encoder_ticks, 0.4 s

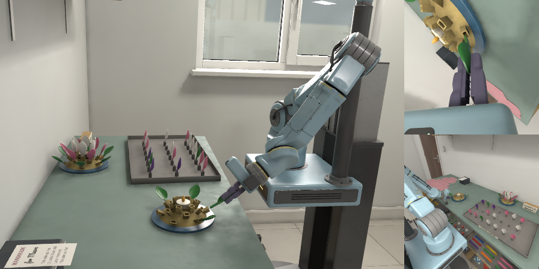R joints -102 49 -44 134 50 -24 -44, 351 355 57, 77 10 -63, -63 19 -75, 3. Torso joints 472. Base. Camera 580 1326 508, -15 -95 -27, -99 14 4
887,2611,1544,3567,2622,1772,1542,3,472,0,0,2048

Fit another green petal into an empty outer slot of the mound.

933,2622,1568,3551,2597,1752,1561,0,472,0,0,2048
